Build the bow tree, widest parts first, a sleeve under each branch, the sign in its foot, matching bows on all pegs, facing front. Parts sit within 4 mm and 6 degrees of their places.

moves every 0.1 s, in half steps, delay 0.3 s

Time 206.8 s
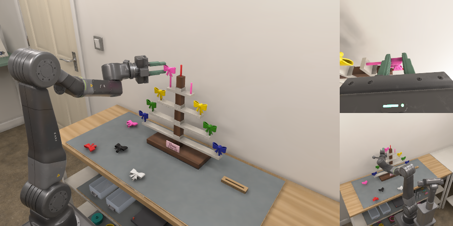C528 R498589518594500535500400500026e408558419

R500508500
R500510498
R499512498
R499510498
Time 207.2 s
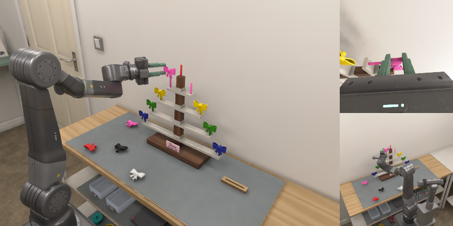C528 R498590518594500535500400500026e408558420

R498510500
R500510500
R500510500
R500510498
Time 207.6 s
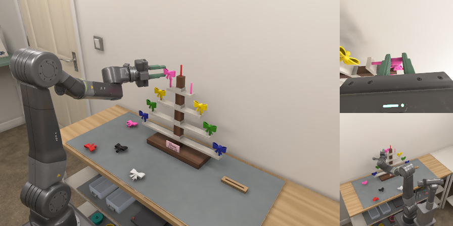C528 R498593518594500535500400500026e408559420

R499512498
R499512498
R500510498
R500508498
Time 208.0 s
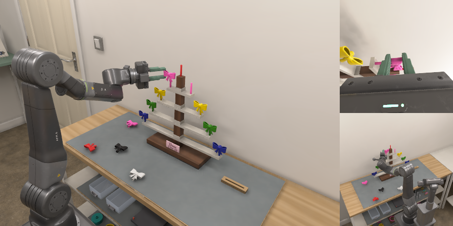C528 R498595518594500535500400500026e409559421

R499510498
R499508498
hold
hold
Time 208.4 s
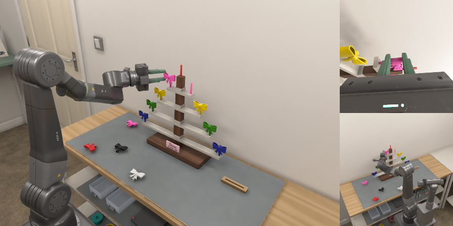C528 R498598518594500535500400500026e409559422

hold
R500498500500500500513
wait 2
R499498498
hold
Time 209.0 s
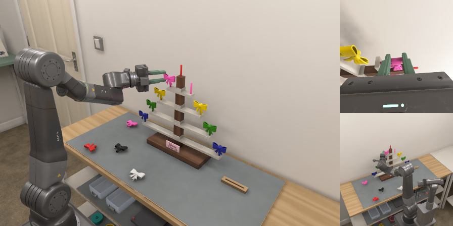C528 R498598518594500535500400500026e410559422

hold
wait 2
R485500492
R470500488
R451498483
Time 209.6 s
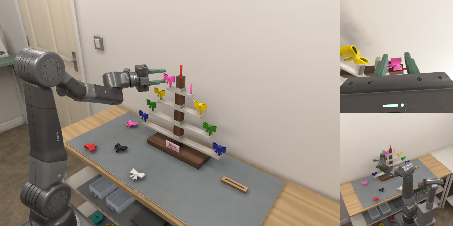C528 R498598518594500535500400500039e410559422

R440500483503504503500
R440506493511512507500
R446514511519524515500
R451528529529536524500
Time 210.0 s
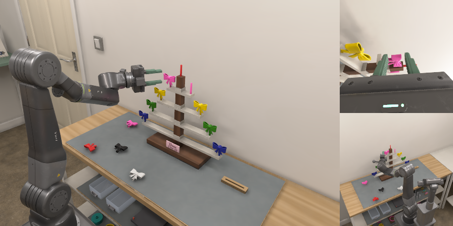C528 R490598515594500535501400500039e406558418

R457542541538548530500
R464554545543554534500
R468558544545556534500
R471560540545556534500
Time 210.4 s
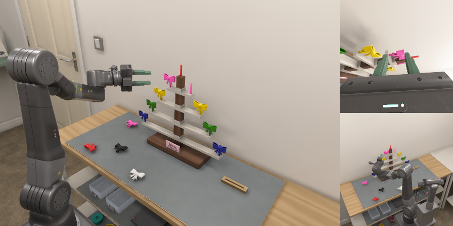C528 R479602518598509517512402482039e405561432

R474564539545556534500
R476566537545554534500
R476566537545554536500
R477568535545554536500
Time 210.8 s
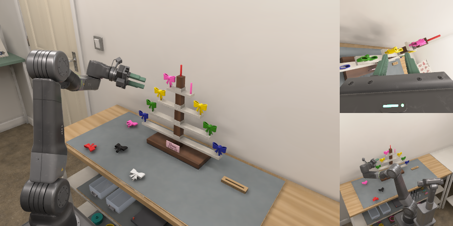C528 R473613527594530487520416449039e404567450

R476570537545556534500
R478572538547556535500
R478574540547554535500
R478578540545554536500
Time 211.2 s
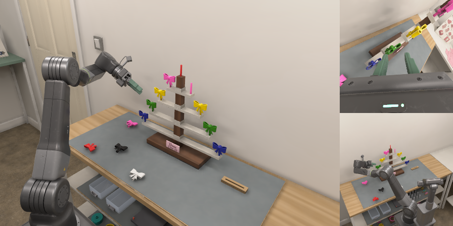C528 R467630536569564466508446416039e406580470

R477582542545554536500
R479586544545552534500
R479590544544550532500
R481588541538544528500
